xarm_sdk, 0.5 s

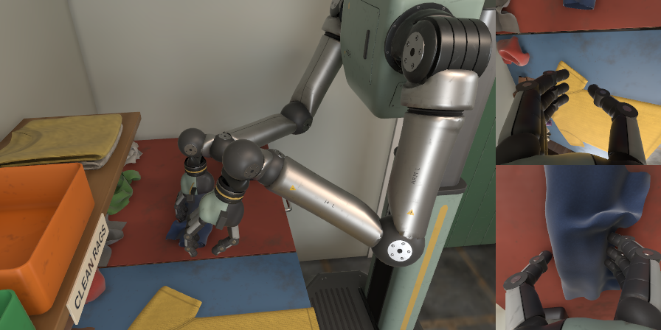R 536 0 819, 0 0 -100, 100 -9 0, 87, tips 0 -52 145, 23 52 146, 0 52 147, -23 51 146. L 507 249 933, 37 -1 -93, -92 8 -37, 29, tips 0 24 145, 23 -23 147, 0 -23 147, -23 -23 147. Base. Camera 444 830 1511, -5 -84 -54, -100 7 -3
right.set_servo_cartesian([536.0, 0.0, 819.4, 179.9, -0.1, 84.7])
right.set_gripper_position(583)
right.move_thumb(0.0, -52.4, 144.9)
right.move_index(23.0, 51.8, 146.4)
right.move_middle(0.0, 51.9, 146.5)
right.move_ring(-23.0, 50.7, 146.3)
left.set_servo_cartesian([506.8, 248.9, 933.1, -158.1, 1.4, -94.3])
left.set_gripper_position(196)
left.move_thumb(0.0, 24.3, 145.1)
left.move_index(23.0, -22.8, 146.7)
left.move_middle(0.0, -22.6, 146.9)
left.move_ring(-23.0, -22.5, 147.0)
base.move(0.0, 0.0, 0.0)

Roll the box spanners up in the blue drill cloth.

right.set_servo_cartesian([539.3, -0.1, 819.8, 179.9, -0.1, 84.8])
right.set_gripper_position(493)
right.move_thumb(0.0, -47.4, 144.8)
right.move_index(23.0, 43.3, 146.3)
right.move_middle(0.0, 42.9, 146.5)
right.move_ring(-23.0, 43.5, 146.2)
left.set_gripper_position(197)
left.move_thumb(0.0, 24.0, 145.0)
left.move_index(23.0, -22.5, 146.6)
left.move_middle(0.0, -22.7, 146.8)
left.move_ring(-23.0, -22.6, 146.9)
base.move(0.1, 0.0, 0.0)
